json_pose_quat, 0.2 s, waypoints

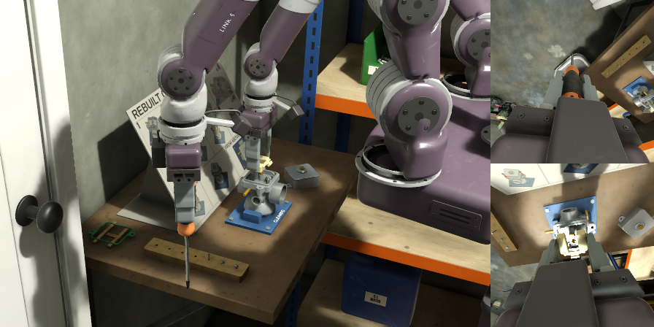R 444 -31 143, -1 0 -100, 17 -99 0, 49. L 321 392 280, -1 0 -100, 61 -79 0, 32. Base. Camera -231 1104 852, 46 -74 -48, -84 -54 3
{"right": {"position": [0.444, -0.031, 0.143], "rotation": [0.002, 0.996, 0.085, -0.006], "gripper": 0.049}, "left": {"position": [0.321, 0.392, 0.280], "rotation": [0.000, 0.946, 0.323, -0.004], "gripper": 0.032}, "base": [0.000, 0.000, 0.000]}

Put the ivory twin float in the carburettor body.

{"right": {"position": [0.442, -0.031, 0.131], "rotation": [0.006, 0.996, 0.085, -0.036], "gripper": 0.048}, "left": {"position": [0.321, 0.390, 0.281], "rotation": [0.002, 0.948, 0.318, -0.004], "gripper": 0.023}}
